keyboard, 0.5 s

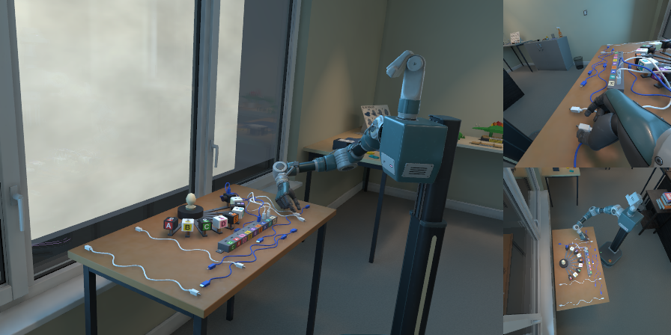R 246 680 1843, 60 70 -38, -51 -3 -86, 17, tips 15 24 124, 15 69 125, 7 44 74, -10 41 66, -21 39 59. Base. Camera 714, 2 26 96, 100 -7 0

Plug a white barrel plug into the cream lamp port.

> d3 f18 s2 q1 x1
